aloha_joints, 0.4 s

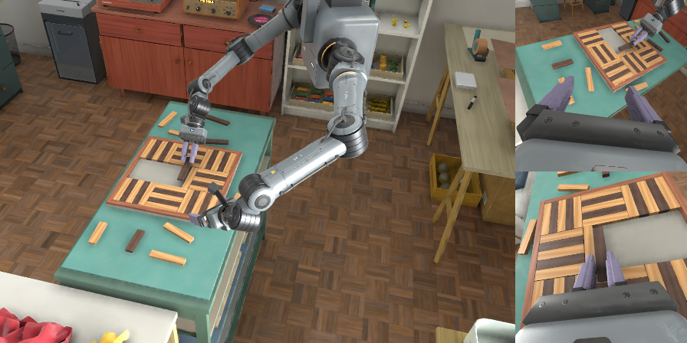R joints 49 12 -69 74 -38 -16 -131, 551 138 68, 28 70 -66, 93 -37 0, 22. L joints 95 80 -114 66 -45 59 -146, 499 548 215, 41 -71 -57, -87 -50 0, 94. Torso joints 466. Base. Camera 533 1510 1234, -13 -73 -67, -99 15 4
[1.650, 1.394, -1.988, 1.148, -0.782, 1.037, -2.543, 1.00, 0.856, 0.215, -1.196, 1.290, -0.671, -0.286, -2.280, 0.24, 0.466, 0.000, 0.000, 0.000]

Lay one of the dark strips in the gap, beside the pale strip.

[1.651, 1.393, -1.989, 1.147, -0.783, 1.038, -2.544, 1.00, 0.859, 0.205, -1.201, 1.278, -0.668, -0.290, -2.283, 0.17, 0.466, 0.000, 0.000, 0.000]
